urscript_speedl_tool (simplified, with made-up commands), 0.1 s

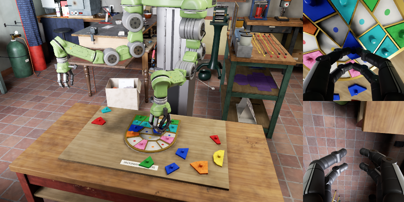R -534 609 1306, 0 100 0, -14 0 -99, 26, tips 18 -21 146, 18 21 147, -18 21 146, -18 -21 146. L 35 661 904, 0 100 0, 85 0 52, 7, tips 18 11 146, 18 -12 146, -18 -7 144, -18 4 143. Base. Camera 716, -1 49 87, 100 1 0

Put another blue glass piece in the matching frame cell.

right: speedl(in_tool([0.000, 0.000, 0.000, 0.00, 0.00, 0.00]), a=5)
right: rq_move(201)
right: set_thumb([0.000, 0.000, 0.000])
right: set_index([0.000, 0.000, 0.000])
right: set_middle([0.000, 0.000, 0.000])
right: set_ring([0.000, 0.000, 0.000])
left: speedl(in_tool([-0.002, 0.002, 0.029, 0.00, 0.00, 0.00]), a=5)
left: rq_move(255)
left: set_thumb([0.000, 0.000, 0.000])
left: set_index([0.000, 0.000, 0.000])
left: set_middle([0.000, 0.000, 0.000])
left: set_ring([0.000, 0.000, 0.000])
set_base([0.000, 0.000, 0.00])
